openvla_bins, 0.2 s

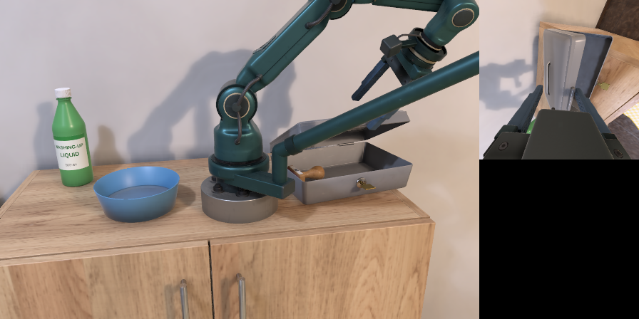R 247 -98 808, -40 57 71, 26 82 -51, 64. Camera 360, -3 -94 -34

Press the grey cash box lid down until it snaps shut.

131 150 128 127 126 128 204
